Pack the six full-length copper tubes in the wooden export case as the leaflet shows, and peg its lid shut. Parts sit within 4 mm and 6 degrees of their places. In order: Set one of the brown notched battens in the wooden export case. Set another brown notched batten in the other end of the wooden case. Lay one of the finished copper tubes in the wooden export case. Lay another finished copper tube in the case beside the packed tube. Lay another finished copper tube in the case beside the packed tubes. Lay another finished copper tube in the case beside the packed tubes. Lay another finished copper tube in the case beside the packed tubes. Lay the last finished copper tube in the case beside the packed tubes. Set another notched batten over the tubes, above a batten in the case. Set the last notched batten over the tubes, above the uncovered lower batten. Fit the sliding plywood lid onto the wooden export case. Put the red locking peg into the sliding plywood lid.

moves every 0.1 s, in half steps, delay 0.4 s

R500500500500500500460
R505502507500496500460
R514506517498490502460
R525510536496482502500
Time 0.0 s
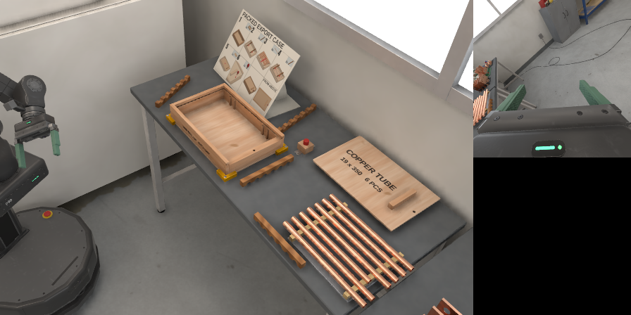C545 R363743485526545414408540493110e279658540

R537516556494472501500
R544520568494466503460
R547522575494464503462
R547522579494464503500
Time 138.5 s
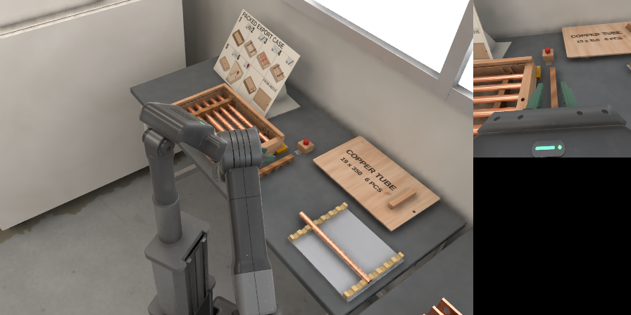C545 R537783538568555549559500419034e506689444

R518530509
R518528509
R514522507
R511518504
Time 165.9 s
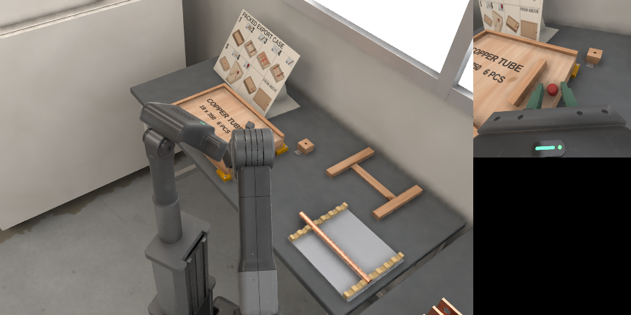C545 R524786552534557575591500458034e514689444

R502472496
R498454488
R493442479
R486432465
R480430454
R479436453
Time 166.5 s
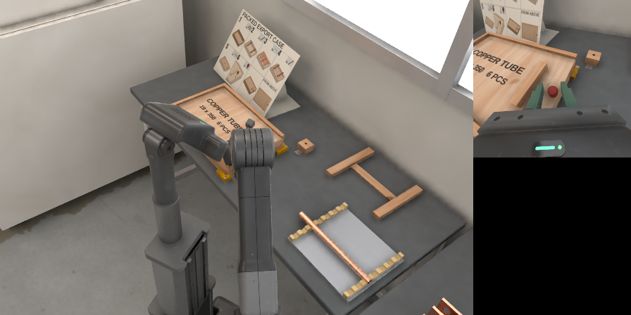C545 R524782552534557575591500458034e514687443

R483448457
R489464468
R493476479
R497490490
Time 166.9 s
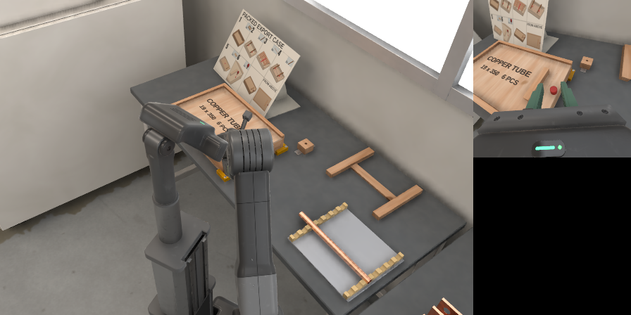C545 R520768544534557575591500459034e512678432

R499496493
R502498496
hold
hold
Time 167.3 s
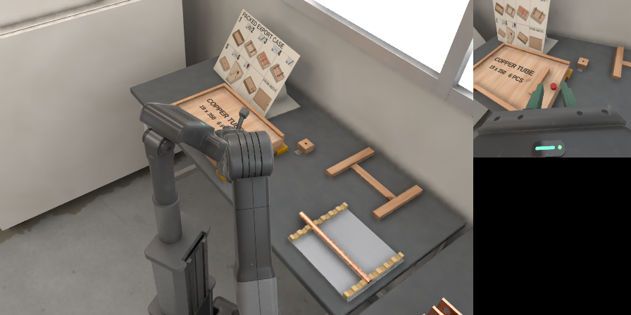C545 R518761539534557575591500459034e511673424

hold
hold
hold
hold
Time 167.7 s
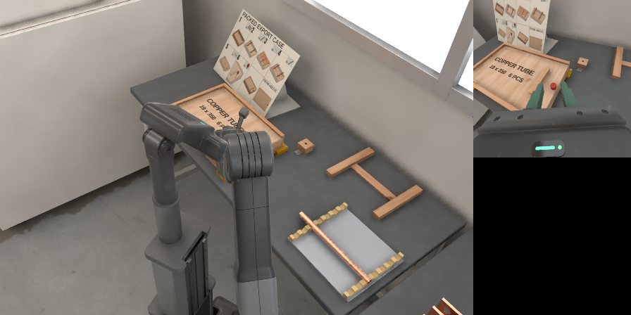C545 R518761538534557575591500458034e511673423

hold
hold
hold
hold
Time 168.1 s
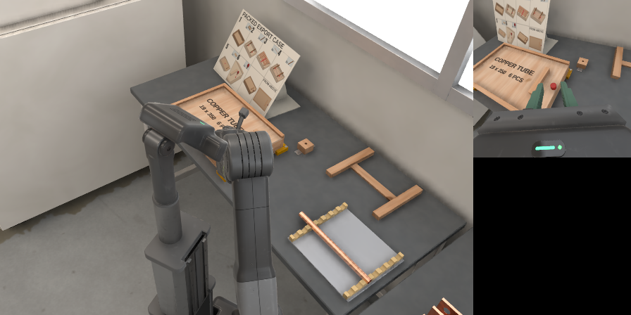C545 R518761538534557575591500458034e511673423

done
